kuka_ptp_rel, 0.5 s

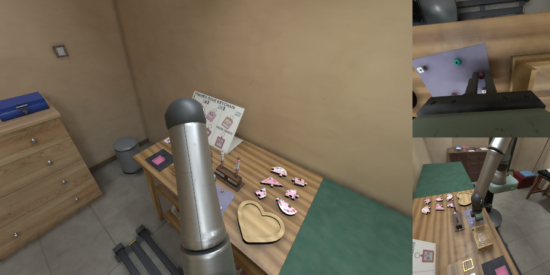R joints 34 42 -15 112 22 28 27, 370 -338 16, 0 0 -100, 100 -2 0, 15. Torso joints 513. Base. Camera -11 84 760, 52 -61 -60, -76 -65 0

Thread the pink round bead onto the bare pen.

PTP_REL {A1 -1.77, A2 -6.18, A3 -3.68, A4 -1.49, A5 -2.97, A6 7.90, A7 1.71}
GRIP(13.1)
